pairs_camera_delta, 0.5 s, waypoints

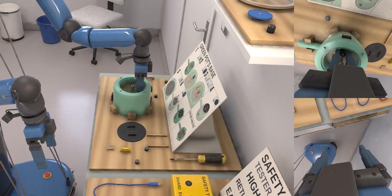R -305 169 961, 9 86 50, 1 50 -87, 94. L -32 -51 1336, -7 81 59, 5 59 -81, 22. Base. Camera 870, 7 -80 -59

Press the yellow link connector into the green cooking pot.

R: position x=+92 y=-5 z=+72 rotation rx=+2.5 ry=-2.0 rz=+3.1 grip=-63 | L: position x=+18 y=-72 z=+18 rotation rx=+1.2 ry=-1.0 rz=-3.7 grip=-4 | base forward=+0 left=+0 turn_left=+0.0
